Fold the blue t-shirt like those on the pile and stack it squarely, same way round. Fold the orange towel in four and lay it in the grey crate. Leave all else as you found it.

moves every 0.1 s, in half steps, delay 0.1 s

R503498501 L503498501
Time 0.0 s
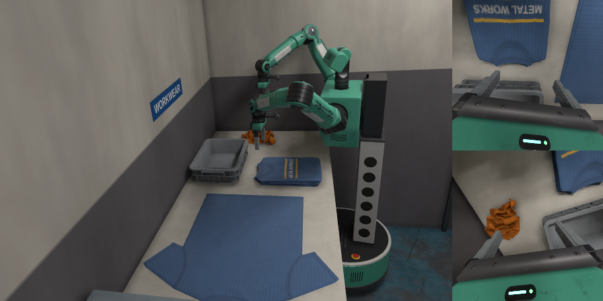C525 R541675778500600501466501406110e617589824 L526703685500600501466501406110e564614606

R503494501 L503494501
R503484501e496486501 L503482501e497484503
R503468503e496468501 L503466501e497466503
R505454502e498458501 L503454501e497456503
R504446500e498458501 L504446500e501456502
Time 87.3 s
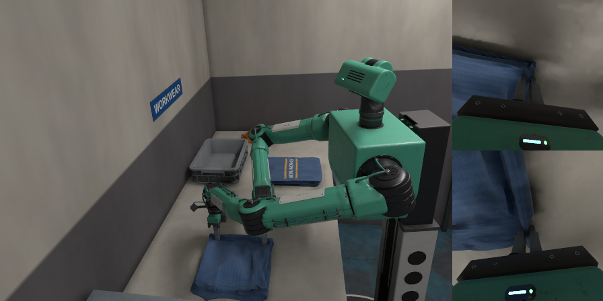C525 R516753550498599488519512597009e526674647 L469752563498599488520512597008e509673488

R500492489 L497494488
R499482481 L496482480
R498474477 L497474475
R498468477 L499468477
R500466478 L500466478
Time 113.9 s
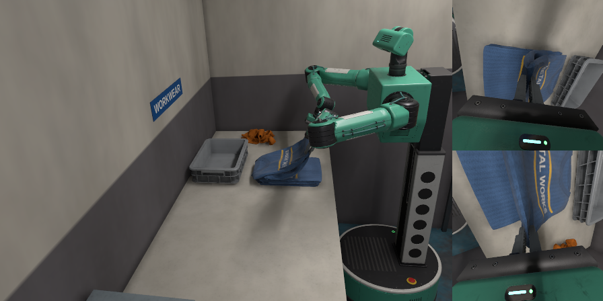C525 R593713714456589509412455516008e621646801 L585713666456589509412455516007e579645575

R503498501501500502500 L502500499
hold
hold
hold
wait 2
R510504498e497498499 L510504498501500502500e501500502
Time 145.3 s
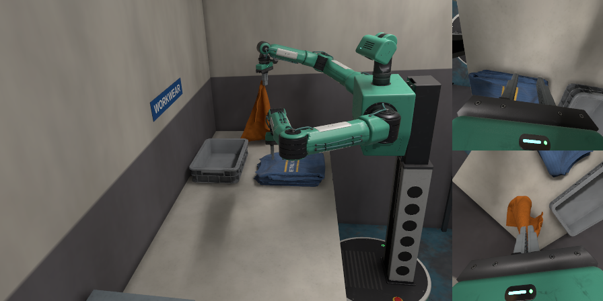C525 R544651785500600500434500425003e633626795 L544703641500600500402500521038e548641548

hold
hold
hold
hold
hold
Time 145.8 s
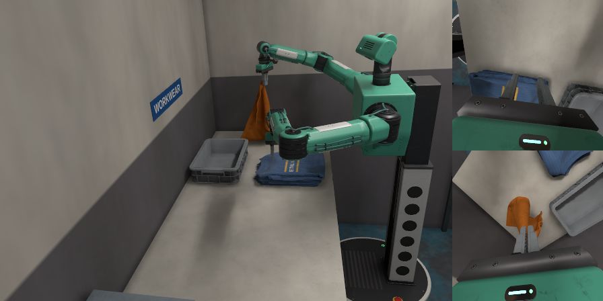C525 R544651785500600500434500425003e633626795 L544703641500600500402500521038e548641548

R503492497 L501496497
R503486497e494484496 L501488497e499492503
R503476497e494474496 L503478497e498478501
R503466497e492470497 L503468497e499472503
R503458497e490466495 L501460497e498468501
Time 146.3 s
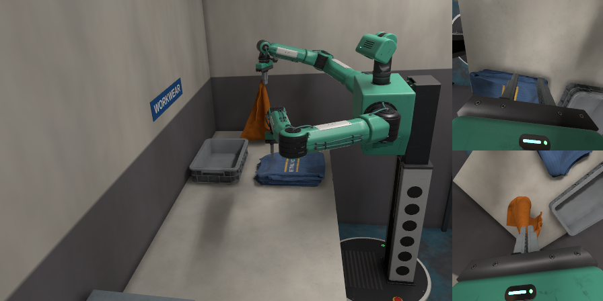C525 R544647785500600500434500425003e633622795 L544699641500600500402500521038e548637547

R501458497e490466495 L501460497e499470503
R501462497e490468497 L501464497e499470503
R503462497e492464497 L503462497e496466501
R503466497e493464498 L502466499e499468503
R503460497e493462498 L504464499e499466503
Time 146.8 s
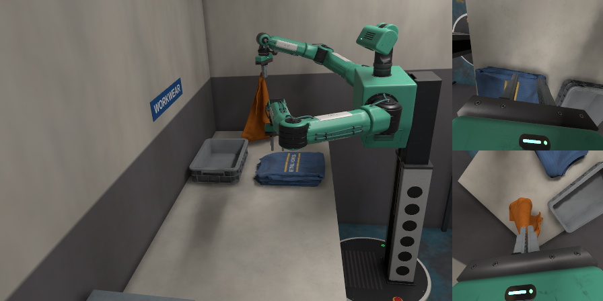C525 R544637785500600500434500425003e633612795 L544689641500600500402500521038e548628547

R503454497e492456497 L503456497e499460503
R503458497e492460497 L501460497e500462500
R503462497e492466497 L501464497e499468503
R501466497e492468497 L501468497e499470503
R501468497e492470497 L501468497e498470501
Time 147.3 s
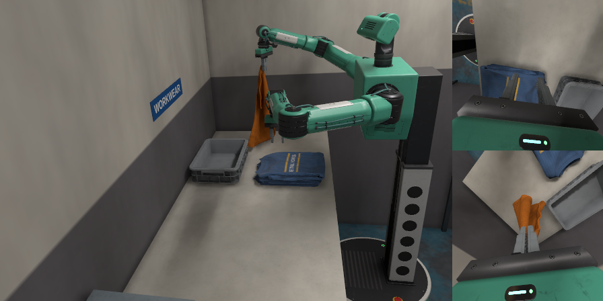C525 R544626785500600500434500425003e633602795 L544679641500600500402500521038e548617548

R503468497e493470498 L503470497e499474503
R503464497e493466498 L503466497e499470503
R503458497e492460497 L503460497e499464503
R503460497e492464497 L501462497e499466503
R503462497e490466497 L501464497e499468503
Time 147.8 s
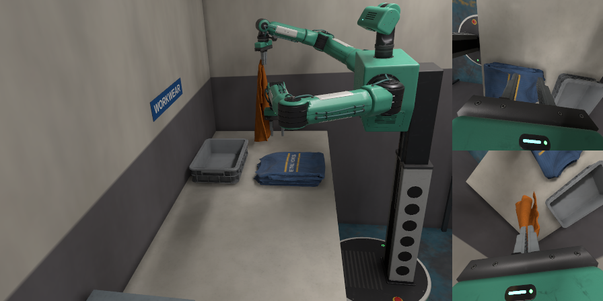C525 R544617785500600500434500425003e633593795 L544669641500600500402500521038e548608547

R503462497e492464497 L501464497e498464501
R503464497e492466497 L503466497e499468503
R503468497e492470497 L503470497e498472501
R501470497e490470497 L503472497e499476503
R501464497e490466497 L501466497e499470503
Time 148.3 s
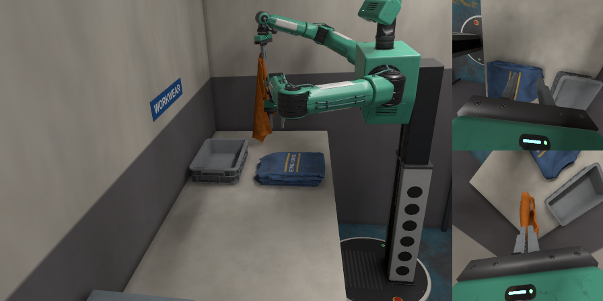C525 R544608785500600500434500425003e633584795 L544661641500600500402500521038e548599547

R502460495e492462497 L501462497e499466503
R502464495e492464497 L503464497e499468503
R503466497e492468497 L503466497e498468501
R503466497e492468497 L501466497e499470503
R503466497e492470497 L501468497e499472503
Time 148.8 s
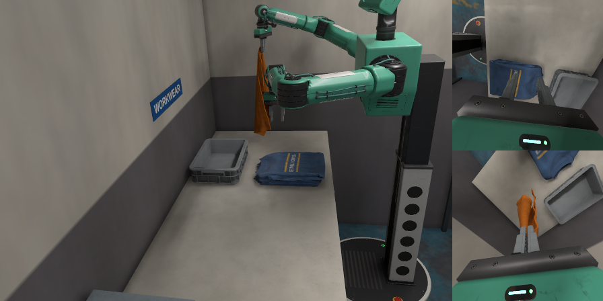C525 R544599785500600500434500425003e633575795 L544652641500600500402500521038e548590547

R503466497e490472497 L503470497e499474503
R503466497e490468497 L503468497e499472503
R503468497e493466498 L503470497e499470503
R503474497e496468500 L503478497e499472503
R503486497 L503488497
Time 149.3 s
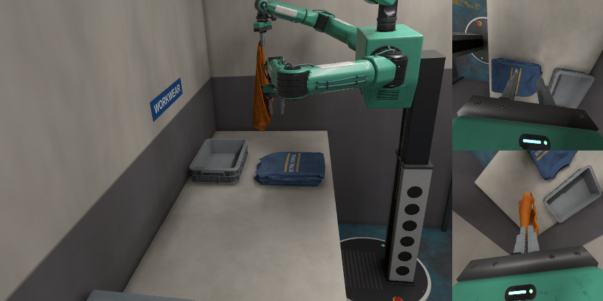C525 R544591785500600500434500425003e633566795 L544644641500600500402500521038e548582547

hold
hold
hold
L501496497
hold
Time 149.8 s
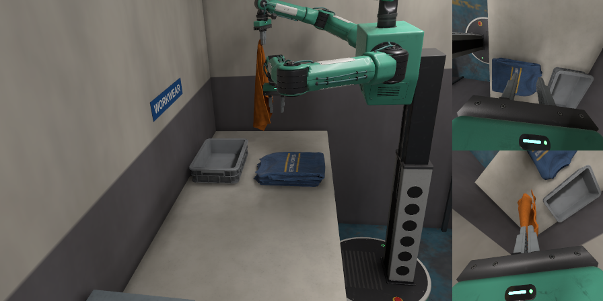C525 R544591785500600500434500425003e633566795 L544643641500600500402500521038e548581547

hold
hold
hold
hold
hold
